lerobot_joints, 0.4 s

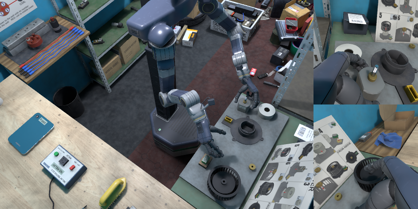R joints 46 19 -17 116 6 -74 64, 513 -408 1067, 73 24 -64, 32 -95 0, 94, tips 15 -8 124, 23 100 126, 7 102 125, -10 40 66, -21 39 59. L joints 33 39 -87 99 16 -46 89, 492 -84 956, 5 -73 -68, -100 -7 0, 72, tips 15 -3 124, 24 -90 126, 6 -90 125, -10 -41 66, -21 -38 59. Torso joints 639. Base. Camera 635 -886 2060, -40 41 -82, 80 59 -10
{"right_j1.pos": 45.9, "right_j2.pos": 18.5, "right_j3.pos": -16.7, "right_j4.pos": 115.9, "right_j5.pos": 6.2, "right_j6.pos": -74.3, "right_j7.pos": 64.1, "right_grip.pos": 98, "right_thumb_x.pos": 14.6, "right_thumb_y.pos": -8.5, "right_thumb_z.pos": 124.1, "right_index_x.pos": 23.5, "right_index_y.pos": 99.6, "right_index_z.pos": 126.3, "right_middle_x.pos": 6.6, "right_middle_y.pos": 102.0, "right_middle_z.pos": 125.1, "right_ring_x.pos": -9.5, "right_ring_y.pos": 40.4, "right_ring_z.pos": 65.6, "right_little_x.pos": -21.3, "right_little_y.pos": 38.7, "right_little_z.pos": 59.4, "left_j1.pos": 32.9, "left_j2.pos": 39.4, "left_j3.pos": -86.5, "left_j4.pos": 98.5, "left_j5.pos": 16.4, "left_j6.pos": -46.0, "left_j7.pos": 88.5, "left_grip.pos": 75, "left_thumb_x.pos": 15.4, "left_thumb_y.pos": -3.0, "left_thumb_z.pos": 124.1, "left_index_x.pos": 23.8, "left_index_y.pos": -90.3, "left_index_z.pos": 125.6, "left_middle_x.pos": 6.0, "left_middle_y.pos": -90.3, "left_middle_z.pos": 125.3, "left_ring_x.pos": -9.6, "left_ring_y.pos": -40.6, "left_ring_z.pos": 66.3, "left_little_x.pos": -21.1, "left_little_y.pos": -38.5, "left_little_z.pos": 59.1, "t1.pos": 638.9, "forward.pos": 0.0, "left.pos": 0.0, "turn_left.pos": 0.0}

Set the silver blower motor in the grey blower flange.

{"right_j1.pos": 45.9, "right_j2.pos": 18.6, "right_j3.pos": -16.7, "right_j4.pos": 115.9, "right_j5.pos": 6.3, "right_j6.pos": -74.3, "right_j7.pos": 64.1, "right_grip.pos": 98, "right_thumb_x.pos": 14.6, "right_thumb_y.pos": -8.5, "right_thumb_z.pos": 124.4, "right_index_x.pos": 23.8, "right_index_y.pos": 102.7, "right_index_z.pos": 125.2, "right_middle_x.pos": 6.6, "right_middle_y.pos": 101.9, "right_middle_z.pos": 125.8, "right_ring_x.pos": -9.5, "right_ring_y.pos": 40.4, "right_ring_z.pos": 65.8, "right_little_x.pos": -21.2, "right_little_y.pos": 38.7, "right_little_z.pos": 59.4, "left_j1.pos": 21.9, "left_j2.pos": 47.4, "left_j3.pos": -82.1, "left_j4.pos": 98.0, "left_j5.pos": 18.4, "left_j6.pos": -63.3, "left_j7.pos": 88.7, "left_grip.pos": 75, "left_thumb_x.pos": 15.3, "left_thumb_y.pos": -2.4, "left_thumb_z.pos": 124.0, "left_index_x.pos": 23.8, "left_index_y.pos": -90.7, "left_index_z.pos": 124.9, "left_middle_x.pos": 6.0, "left_middle_y.pos": -90.5, "left_middle_z.pos": 124.7, "left_ring_x.pos": -9.7, "left_ring_y.pos": -40.6, "left_ring_z.pos": 66.5, "left_little_x.pos": -20.8, "left_little_y.pos": -38.5, "left_little_z.pos": 59.1, "t1.pos": 638.9, "forward.pos": 0.0, "left.pos": 0.1, "turn_left.pos": 0.0}
